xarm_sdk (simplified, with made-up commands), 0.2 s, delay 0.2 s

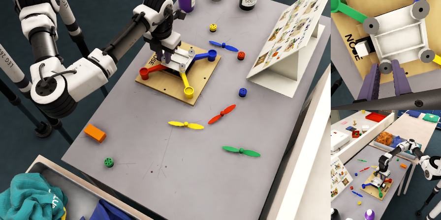R 599 101 89, 0 0 -100, 100 -8 0, 21. Base. Camera 965 -440 896, -29 40 -87, 87 48 -7
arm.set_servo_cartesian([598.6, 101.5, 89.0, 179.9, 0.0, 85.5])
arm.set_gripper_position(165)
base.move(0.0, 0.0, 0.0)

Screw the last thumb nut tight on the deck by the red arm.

arm.set_servo_cartesian([599.2, 102.3, 88.0, 179.9, 0.1, 31.4])
arm.set_gripper_position(4)
base.move(0.2, 0.0, 0.0)
